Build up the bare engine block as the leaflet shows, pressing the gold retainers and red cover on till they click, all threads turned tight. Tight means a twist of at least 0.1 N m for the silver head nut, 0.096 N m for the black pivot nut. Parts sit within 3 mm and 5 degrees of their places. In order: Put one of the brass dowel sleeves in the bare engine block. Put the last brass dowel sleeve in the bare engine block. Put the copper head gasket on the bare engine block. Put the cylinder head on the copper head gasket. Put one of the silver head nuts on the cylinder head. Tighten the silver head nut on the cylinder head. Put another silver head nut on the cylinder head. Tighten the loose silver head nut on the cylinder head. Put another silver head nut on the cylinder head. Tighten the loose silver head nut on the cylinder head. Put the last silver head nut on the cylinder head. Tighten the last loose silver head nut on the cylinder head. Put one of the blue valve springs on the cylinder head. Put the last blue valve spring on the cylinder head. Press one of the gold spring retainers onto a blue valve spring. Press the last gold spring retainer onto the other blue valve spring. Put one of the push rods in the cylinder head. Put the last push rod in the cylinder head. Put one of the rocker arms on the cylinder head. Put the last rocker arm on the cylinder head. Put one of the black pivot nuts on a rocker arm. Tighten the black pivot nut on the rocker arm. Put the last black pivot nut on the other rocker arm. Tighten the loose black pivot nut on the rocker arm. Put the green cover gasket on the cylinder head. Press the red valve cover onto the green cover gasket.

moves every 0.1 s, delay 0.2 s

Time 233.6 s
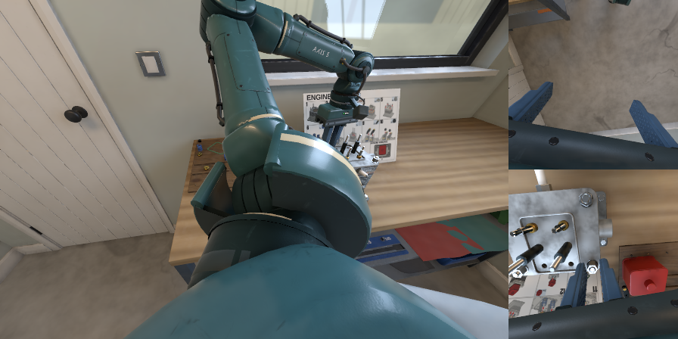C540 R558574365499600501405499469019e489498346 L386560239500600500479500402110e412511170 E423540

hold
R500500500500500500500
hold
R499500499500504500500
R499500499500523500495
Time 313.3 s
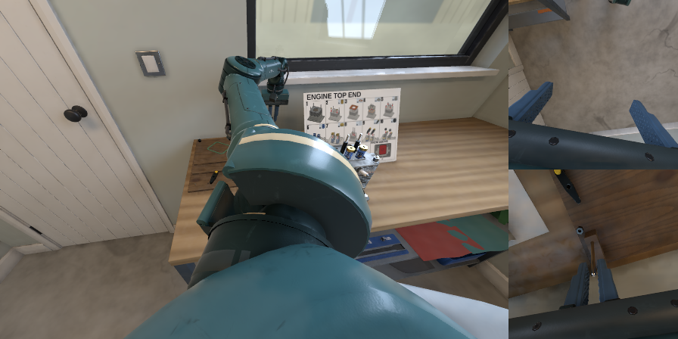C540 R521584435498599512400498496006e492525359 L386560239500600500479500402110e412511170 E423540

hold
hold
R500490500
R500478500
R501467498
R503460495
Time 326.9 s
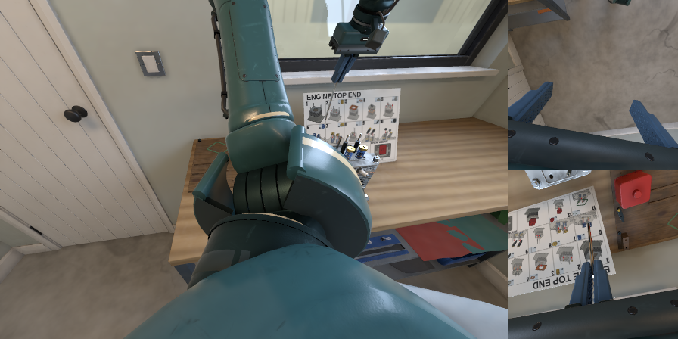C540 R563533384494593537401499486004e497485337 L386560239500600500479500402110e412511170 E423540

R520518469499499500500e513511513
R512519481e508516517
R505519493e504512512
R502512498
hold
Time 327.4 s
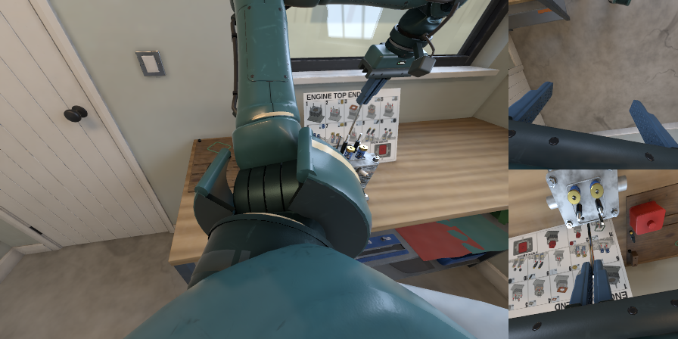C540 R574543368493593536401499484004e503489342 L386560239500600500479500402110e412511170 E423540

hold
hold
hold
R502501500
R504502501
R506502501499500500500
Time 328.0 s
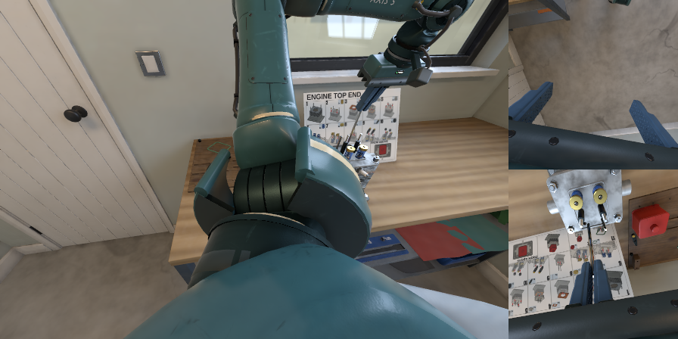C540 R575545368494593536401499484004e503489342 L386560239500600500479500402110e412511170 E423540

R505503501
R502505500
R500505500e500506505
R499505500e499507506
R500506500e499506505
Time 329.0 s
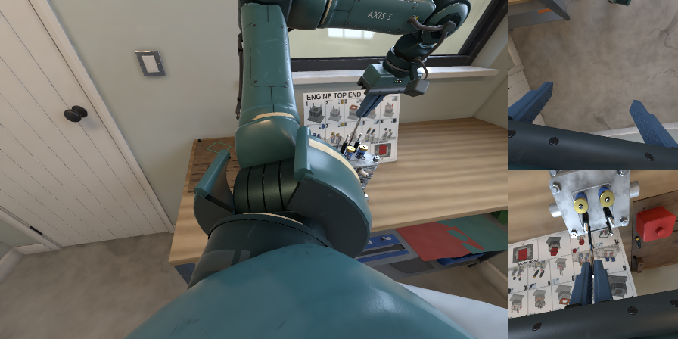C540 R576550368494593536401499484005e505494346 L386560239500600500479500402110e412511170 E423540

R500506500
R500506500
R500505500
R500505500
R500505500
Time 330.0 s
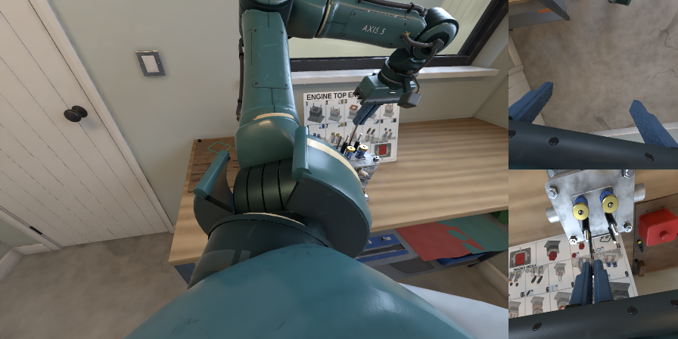C540 R576555368494593536401499485005e505495348 L386560239500600500479500402110e412511170 E423540

R500506500
R500513500
R500519500
R500521500
R499521500e501512508
R500519500e500517511
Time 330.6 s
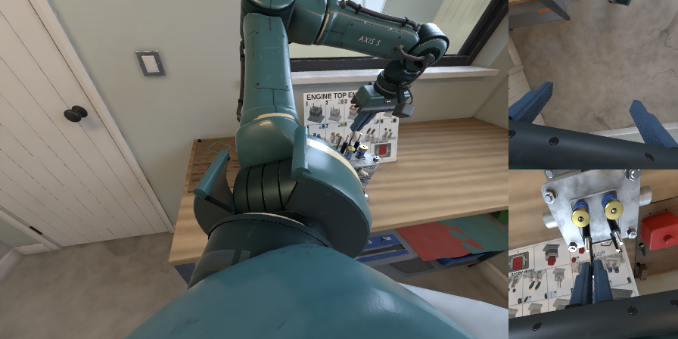C540 R576563368494593535401499485005e506497349 L386560239500600500479500402110e412511170 E423540

R500514500e501513508
R500509500
R500504500
hold
R500501500
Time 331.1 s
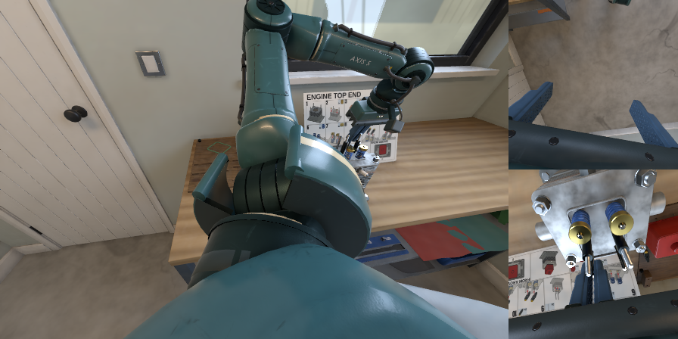C540 R576569368494593536401499485005e506502352 L386560239500600500479500402110e412511170 E423540

hold
R500501500500500500510
R500501500500500500508
hold
hold
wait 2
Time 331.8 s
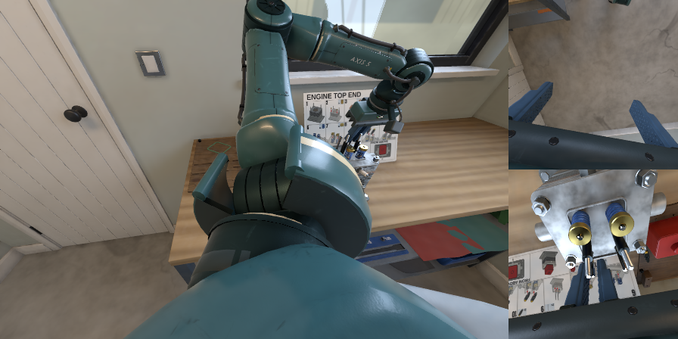C540 R576570368494593536401499485013e506502352 L386560239500600500479500402110e412511170 E423540

R500489500
R498478500500500500516
R491470500499501500500
R482470500499502500500
R468487500497503500500
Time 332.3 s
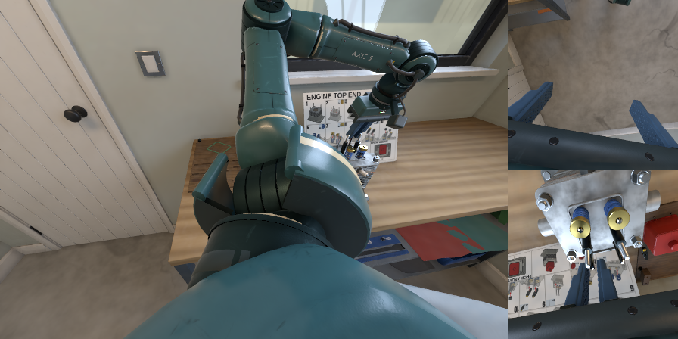C540 R576563368494593535401499485019e503500351 L386560239500600500479500402110e412511170 E423540

R455506501496504500500
R449517501495504500500
R449519500495504500500
R451520500495504500500
R451522500495504500500
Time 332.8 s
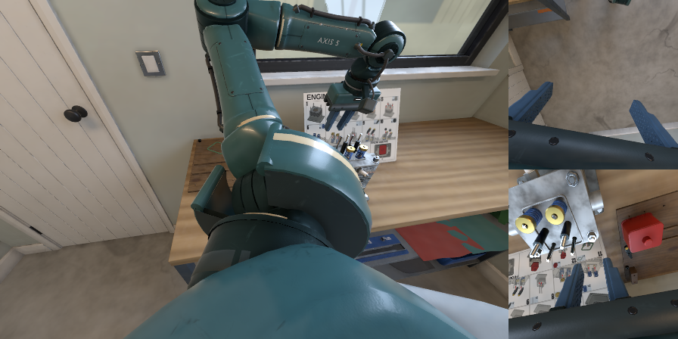C540 R552563368497596529400499493029e479501345 L386560239500600500479500402110e412511170 E423540

R452523501495504500500
R452523501496504500500e462513475
R452523500496504501500e464513473
R452523500496504501500e466516472
R452523501496504500500e470517471
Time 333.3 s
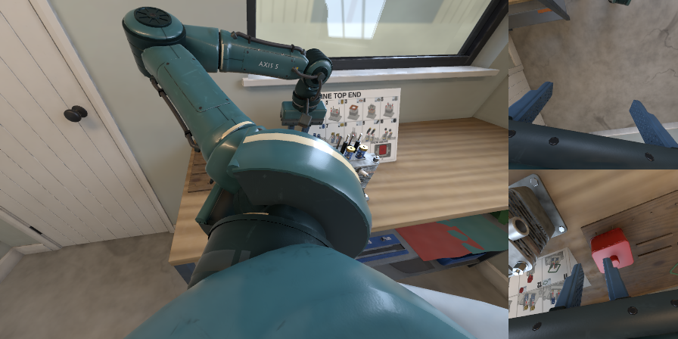C540 R528575368499598521400499500029e455509332 L386560239500600500479500402110e412511170 E423540

R451523501495504500500
R452522501495504501500
R452522500496504501500
R452522500496504501500
R452521501496504501500
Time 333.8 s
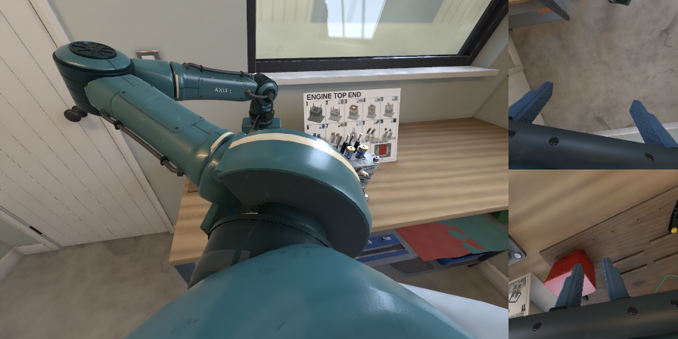C540 R501588368500599512400499508029e440519315 L386560239500600500479500402110e412511170 E423540

R451522501496504501500
R451522501496504501500e491511480
R454521500496504502500
R459518500496504502500
R469514500497503501500
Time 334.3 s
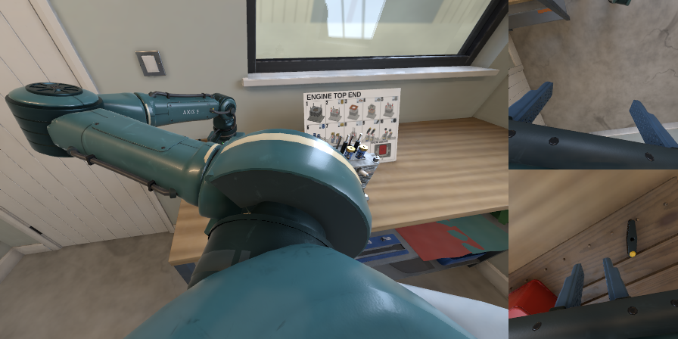C540 R474600368500600504401500516029e434527304 L386560239500600500479500402110e412511170 E423540

R478510501
R488505500499501501500
hold
R500500500500500500500
hold
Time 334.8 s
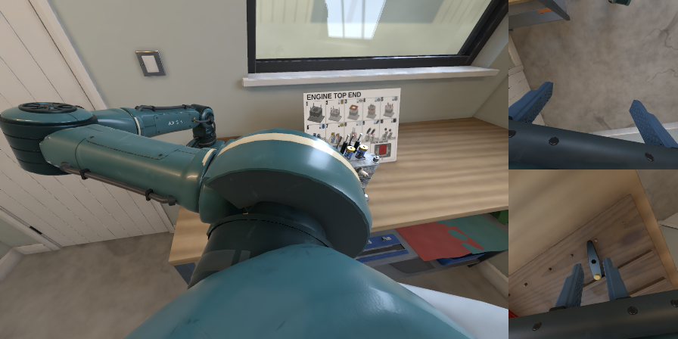C540 R462606368499600499402499521029e433530302 L386560239500600500479500402110e412511170 E423540

R500501501
R501507502
R502514503501501500500
R502515502
R501513500
R500507500
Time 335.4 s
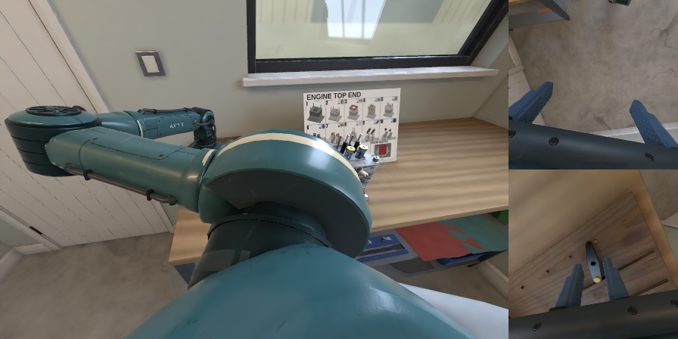C540 R462610369499600500402499521029e433533303 L386560239500600500479500402110e412511170 E423540

hold
R500500500
R500500500500500500471
hold
hold
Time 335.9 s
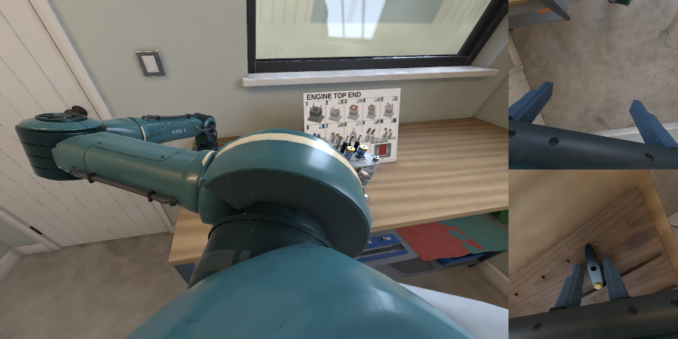C540 R462612369499600500402499521019e433534303 L386560239500600500479500402110e412511170 E423540

hold
hold
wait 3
R501489500
R503478500e501486498
R512470498500499500500e503479500
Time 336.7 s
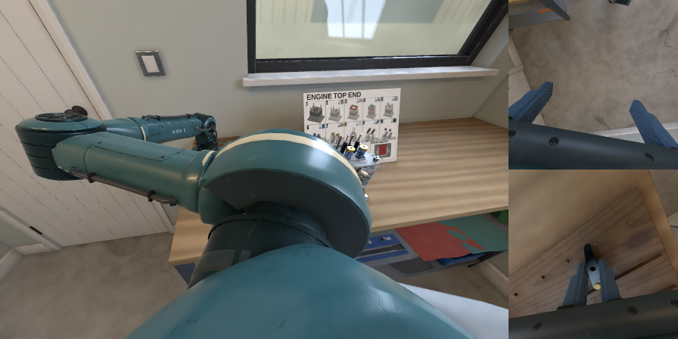C540 R462611369499600500402499521016e433533303 L386560239500600500479500402110e412511170 E423540

R524467497500498500500
R537470496500496500500
R546476495499495500500
R549479495499495499500
R549479495500495499500
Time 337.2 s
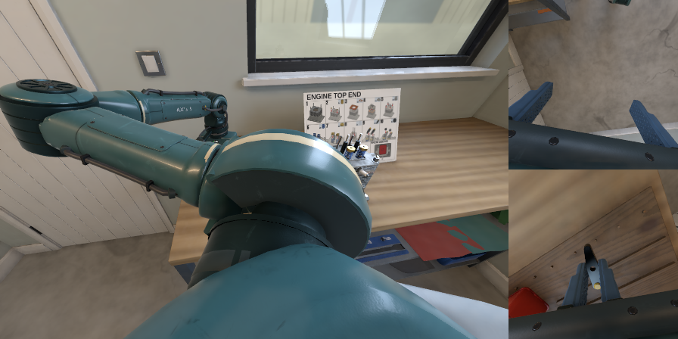C540 R478595367498600500401498516016e436523307 L386560239500600500479500402110e412511170 E423540

R549478495500495499500
R549478495500496500500
R549478495500496500500
R549478495500495499500e524481527
R549478495500495499500
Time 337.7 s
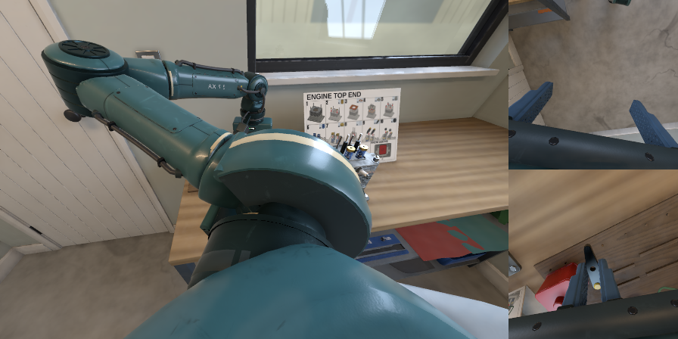C540 R505583365498600501400498507016e445514321 L386560239500600500479500402110e412511170 E423540

R549477495500495500500
R548476495500495500500
R548476495500495499500
R548476495500496499500
R549478495500496499500
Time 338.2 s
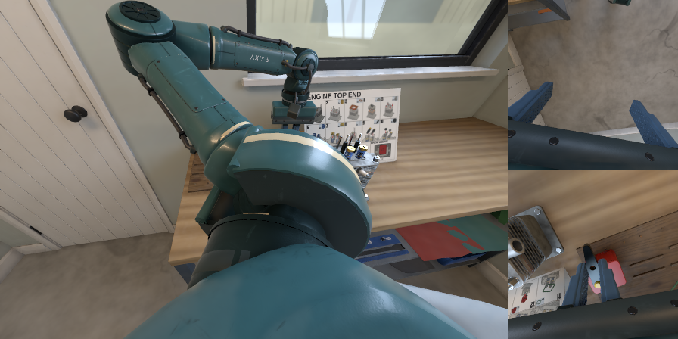C540 R534568362499600501400499496016e462504335 L386560239500600500479500402110e412511170 E423540

R550480495500495499500
R550481495500495500500
R547484496500496500500
R542487496500496499500
R530494497500497499500
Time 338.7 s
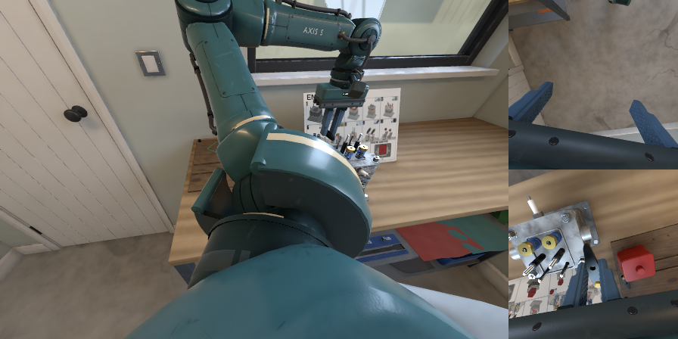C540 R561558359498600501401498487016e485498346 L386560239500600500479500402110e412511170 E423540

R518500498500498499500
R509502499
hold
hold
hold
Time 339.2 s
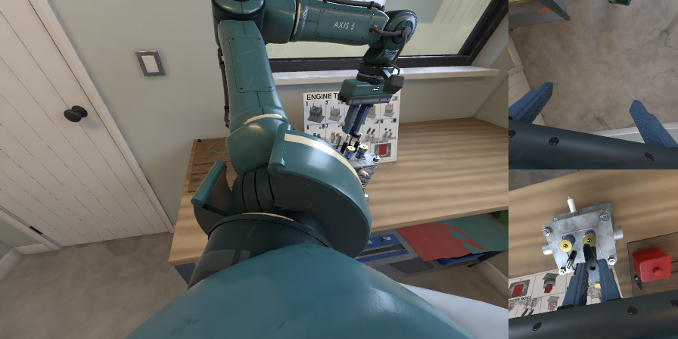C540 R568558359499600501401500484016e494498348 L386560239500600500479500402110e412511170 E423540

R499500501500501500500
R499502501500504500500
R500504501499505500500
R500506501
R500506501
R500505500
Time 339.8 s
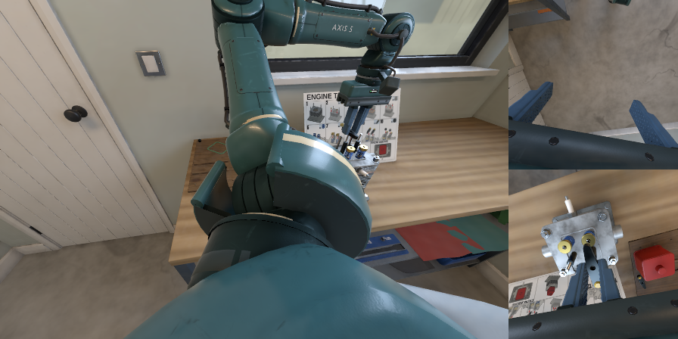C540 R568560359499600500401499489016e493499349 L386560239500600500479500402110e412511170 E423540

R500505500
R500506500
R500506499
R500505499
R500505500
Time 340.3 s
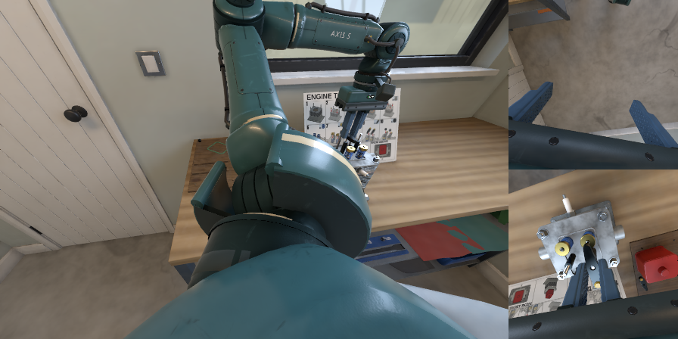C540 R568563359499600500401499489016e494500349 L386560239500600500479500402110e412511170 E423540

R500506500
R500506500
hold
R500501500
hold
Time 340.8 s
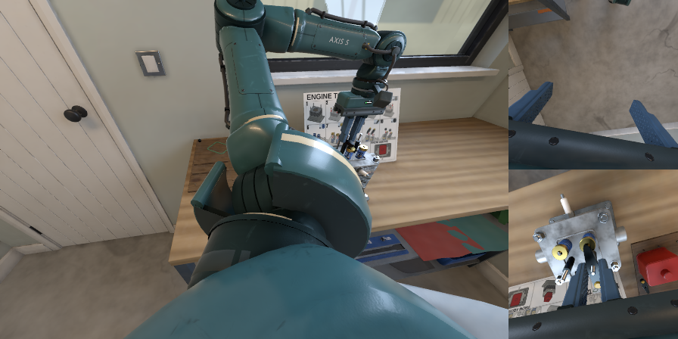C540 R568565359499600500401499490016e494501350 L386560239500600500479500402110e412511170 E423540

hold
R500501500500500500510
R500501500500500500508
hold
hold
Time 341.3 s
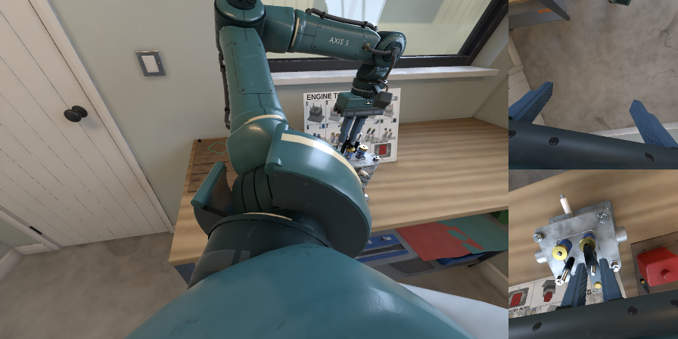C540 R568566359499600501401499490024e494501350 L386560239500600500479500402110e412511170 E423540

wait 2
R500489500
R499478501500501500505
R496473504500504500500
R493474508500509500500
R491484512500518500500
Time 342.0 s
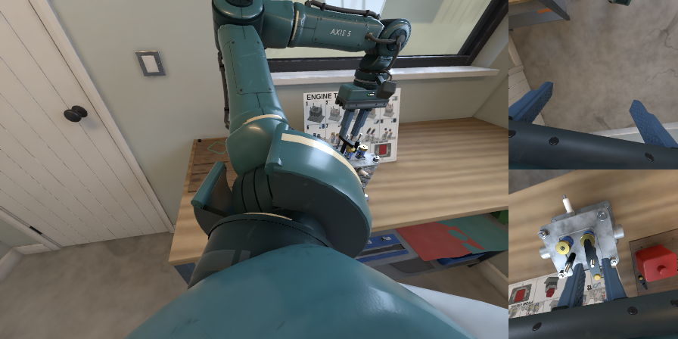C540 R567558360499600501400500492029e493500349 L386560239500600500479500402110e412511170 E423540

R488495515500527500500
R486503517500530500500e490510503
R485506519500531500500
R484506519501531500500
R485507519501531500500
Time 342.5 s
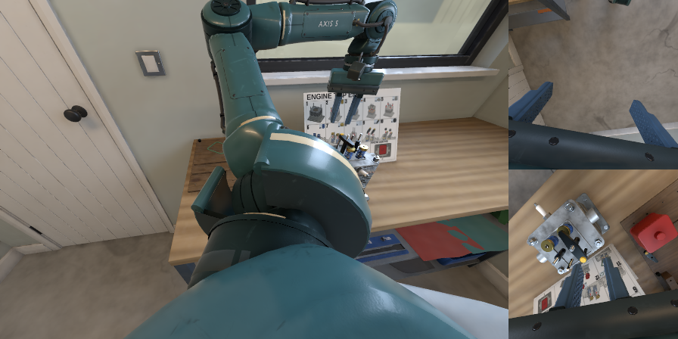C540 R560555369500600500410500544029e487504350 L386560239500600500479500402110e412511170 E423540

R485507519500531500500
R484507519500532500500
R484506519501531500500
R484505520501531501500e493508501
R484505519500531501500e494507501
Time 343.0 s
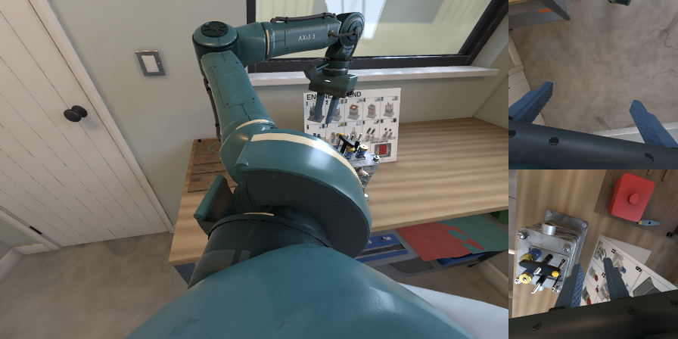C540 R551559380500600500451500587029e482512352 L386560239500600500479500402110e412511170 E423540

R485505519500531500500e494508501
R485505519501531500500
R484504519501531500500
R484504520500532500500
R485505519500531500500
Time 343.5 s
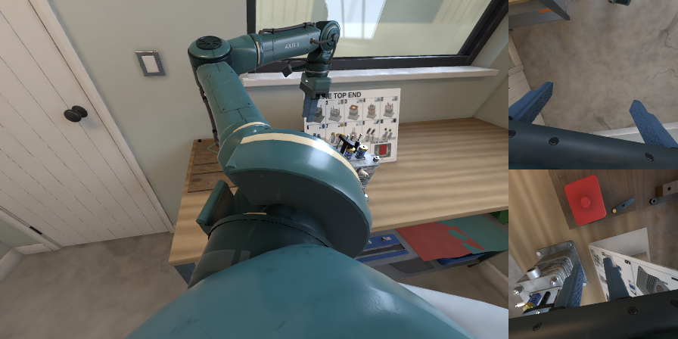C540 R543561389499600500502500600029e478517353 L386560239500600500479500402110e412511170 E423540

R485506519501531500500
R484507519501531501500
R484509519501532501500e498504500
R485511519501532500500
R484513519501531500500
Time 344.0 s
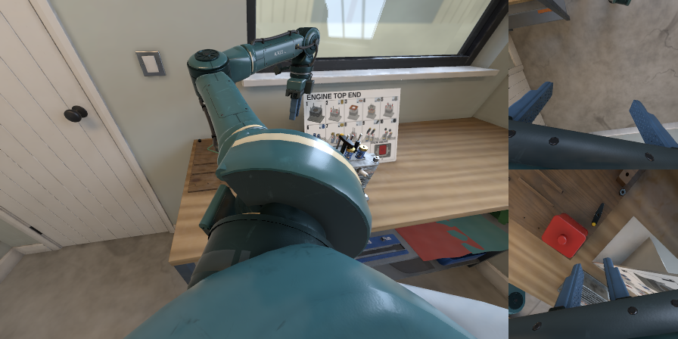C540 R535565400498600500558501581029e477521353 L386560239500600500479500402110e412511170 E423540

R485516519501530500500
R488525516500524500500
R492535511500517500500
R496545506501509500500e496514501
R498551502e497513501
